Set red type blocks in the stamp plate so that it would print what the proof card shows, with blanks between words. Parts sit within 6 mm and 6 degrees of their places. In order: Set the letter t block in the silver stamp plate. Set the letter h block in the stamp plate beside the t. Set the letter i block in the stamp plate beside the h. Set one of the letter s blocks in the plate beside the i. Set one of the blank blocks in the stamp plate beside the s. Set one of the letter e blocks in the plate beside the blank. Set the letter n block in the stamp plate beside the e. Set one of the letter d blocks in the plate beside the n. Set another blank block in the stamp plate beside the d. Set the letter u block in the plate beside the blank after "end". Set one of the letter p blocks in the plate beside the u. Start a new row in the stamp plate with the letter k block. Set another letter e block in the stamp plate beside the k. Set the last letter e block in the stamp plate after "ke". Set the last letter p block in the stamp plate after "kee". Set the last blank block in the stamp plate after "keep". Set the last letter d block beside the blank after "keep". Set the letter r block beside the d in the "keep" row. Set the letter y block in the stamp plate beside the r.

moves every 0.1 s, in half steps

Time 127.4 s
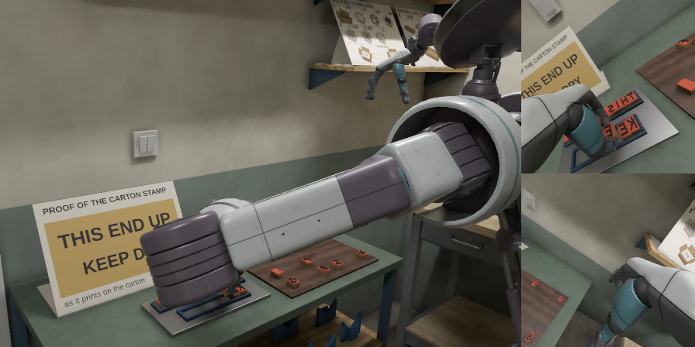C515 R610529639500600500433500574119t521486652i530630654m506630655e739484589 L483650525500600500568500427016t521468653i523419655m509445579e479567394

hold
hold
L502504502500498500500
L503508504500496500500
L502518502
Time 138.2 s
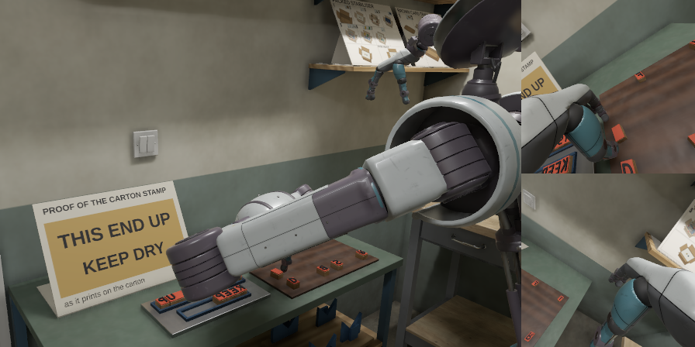C515 R610529639500600500433500574119t521486652i530630654m506630655e739484589 L518651562500600499573499431030t521477653i522407655m508445593e478594443

L507518507
L500506500502498500500
hold
hold
hold
L505514505500498500500t500496500i500503500
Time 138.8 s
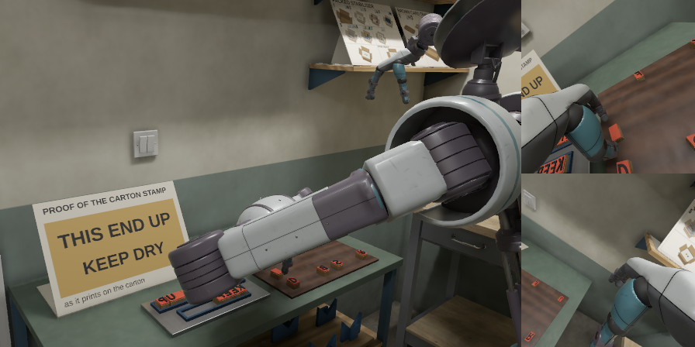C515 R610529639500600500433500574119t521486652i530630654m506630655e739484589 L518653562500600500573500432030t521477653i522407655m508445593e479595443

L508526509500494500500t500495500i500504500
L507530507t500495500i500504500
L503520504t500496500i500504500
L500510500t500496500i500504500
Lt500496500i500504500
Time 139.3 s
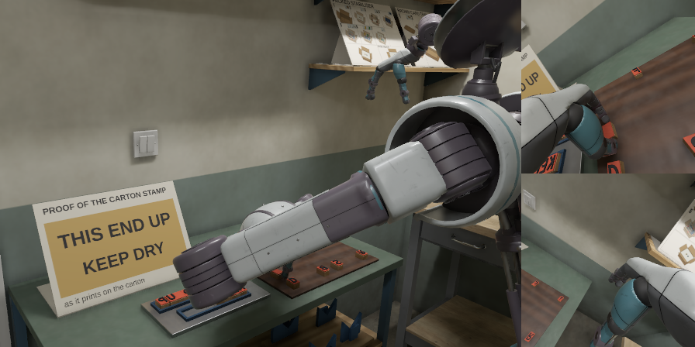C515 R610529639500600500433500574119t521486652i530630654m506630655e739484589 L520658563500600500575500434021t521470653i522412655m508445593e480599445

Lt500496500i500504500
Lt500496500i501504500
Lt500496500i501505500
L498494500t500498500i500502500
L498480498t500495499i500505499m500500498
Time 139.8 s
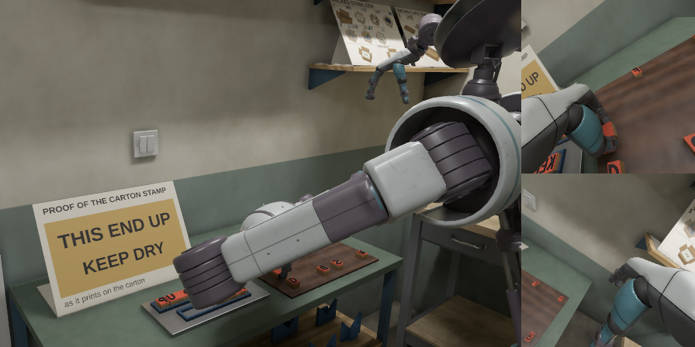C515 R610529639500600500433500574119t521486652i530630654m506630655e739484589 L520658563500600500575500434016t521467654i523416655m508445593e480599445

L488460488t501491497i501509497m500501496e486474491
L474442472500502500500t501490497i501510497e478458470
L452436450500504500500t501488497i501511498m500500496e473442434
L428444424m500500496e476430397
L406456406500504500500m500500496e483420369
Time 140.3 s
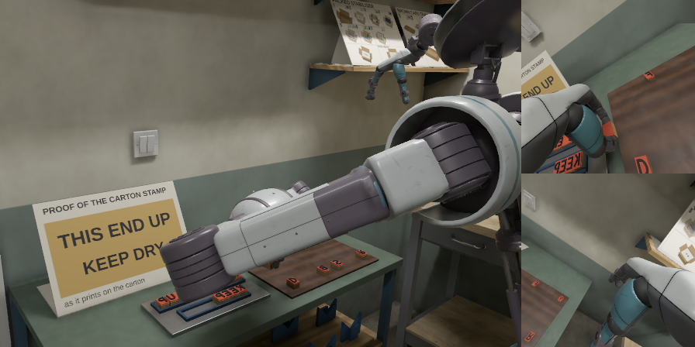C515 R610529639500600500433500574119t521486652i530630654m506630655e739484589 L511645555500600500574500433014t521466653i523417655m508446587e475588433

L399472398t501489498m500500496e492416355
L400488395500504500500e505418356
L399500398500504500500m500500496e516420362
L404514403500504498500e525426375
L409526410500504498500m500500496e528436395
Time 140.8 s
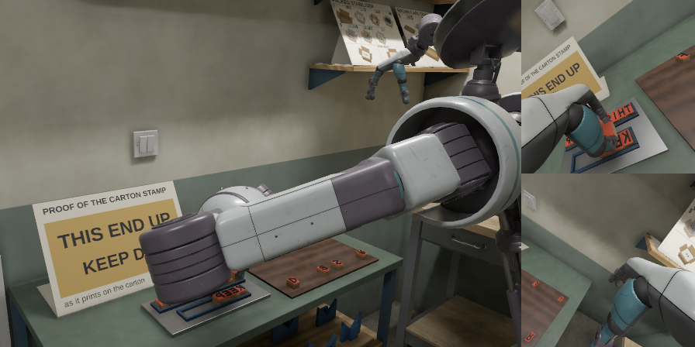C515 R610529639500600500433500574119t521486652i530630654m506630655e739485589 L486643529500600500571500430014t521466653i523416655m508446582e477568399

L426534425e526452424
L449542447500504500500m500499498
L470534471
L488524488500504500500
L496510499
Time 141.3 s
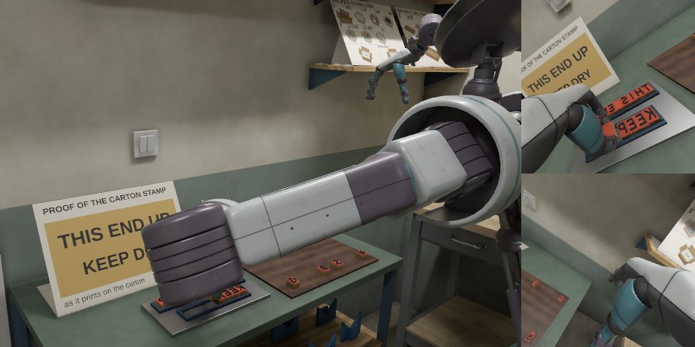C515 R610529639500600500433500574119t521486652i530630654m506630655e739484589 L474651517500600500569500428015t521466653i523416655m508445579e481562387

hold
hold
hold
L502502498
L504506497
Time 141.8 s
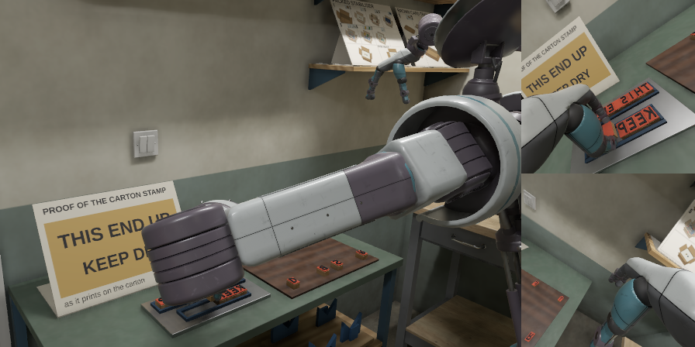C515 R610529639500600500433500574119t521486652i530630654m506630655e739484589 L474651517500600500569500428015t521466653i523416655m508445579e481562387

L504516497
L502526500
L500524500
L498514500
L500506502
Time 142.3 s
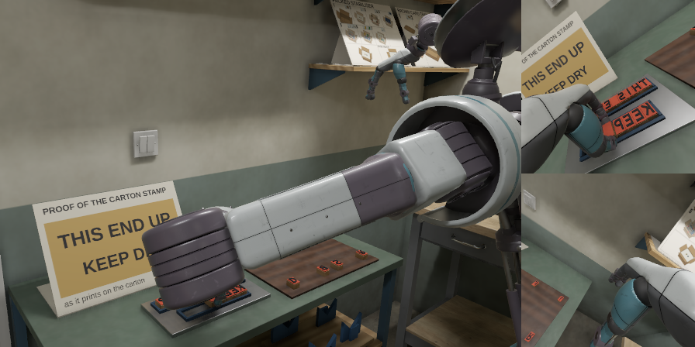C515 R610529639500600500433500574119t521486652i530630654m506630655e739484589 L474656517500600500569500428015t521466653i523416655m508445579e481563388

L505506503
hold
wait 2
Lt501493498i501509498
L502504500t500498499i500503499
Lt500501500i500499500
